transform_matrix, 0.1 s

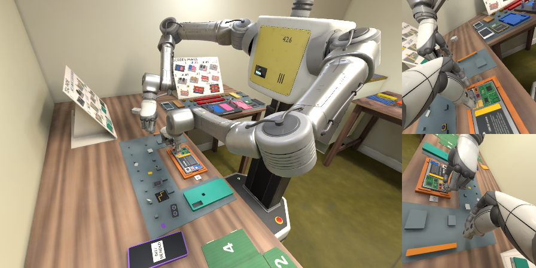R 546 -239 53, 0 0 -100, 50 87 0, 0, tips 19 44 122, 20 57 123, 7 47 73, -11 45 65. L 490 -106 36, -13 -3 -99, -12 99 -2, 4, tips 17 -36 123, 18 -65 124, 6 -47 80, -11 -43 71. Base. Camera 744 495 528, -45 -71 -54, -86 50 7
right matrix: -0.866 0.500 -0.001 0.546 0.500 0.866 0.003 -0.239 0.002 0.002 -1.000 0.053; gripper: 0.000; thumb: 0.019 0.044 0.122; index: 0.020 0.057 0.123; middle: 0.007 0.047 0.073; ring: -0.011 0.045 0.065
left matrix: -0.984 -0.115 -0.134 0.490 -0.112 0.993 -0.032 -0.106 0.137 -0.017 -0.990 0.036; gripper: 0.004; thumb: 0.017 -0.036 0.123; index: 0.018 -0.065 0.124; middle: 0.006 -0.047 0.080; ring: -0.011 -0.043 0.071
base: 0.000 0.000 0.000

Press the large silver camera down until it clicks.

right matrix: -0.866 0.500 -0.001 0.546 0.500 0.866 0.002 -0.239 0.002 0.002 -1.000 0.053; thumb: 0.019 0.046 0.122; index: 0.020 0.055 0.122
left matrix: -0.984 -0.115 -0.135 0.491 -0.112 0.993 -0.033 -0.107 0.137 -0.017 -0.990 0.034; gripper: 0.000; thumb: 0.018 -0.040 0.123; index: 0.019 -0.061 0.124
